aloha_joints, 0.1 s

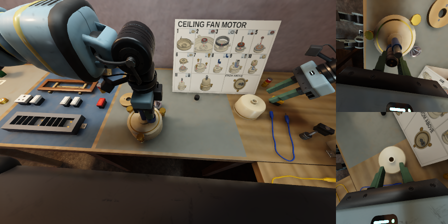R joints 115 72 -79 95 113 -78 125, 520 -371 933, 12 49 -86, 97 -24 0, 40. L joints 135 28 -96 117 -80 85 -1, 416 78 931, 2 0 -100, 100 1 2, 29. Torso joints 355. Base. Camera 202 4 1245, 57 4 -82, 6 -100 0
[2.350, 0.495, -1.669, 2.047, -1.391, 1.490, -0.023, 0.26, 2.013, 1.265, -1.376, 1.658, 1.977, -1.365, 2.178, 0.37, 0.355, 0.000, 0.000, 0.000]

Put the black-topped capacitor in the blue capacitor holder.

[2.329, 0.501, -1.685, 2.046, -1.404, 1.478, -0.033, 0.21, 2.015, 1.260, -1.376, 1.653, 1.977, -1.368, 2.179, 0.37, 0.355, 0.000, 0.000, 0.000]
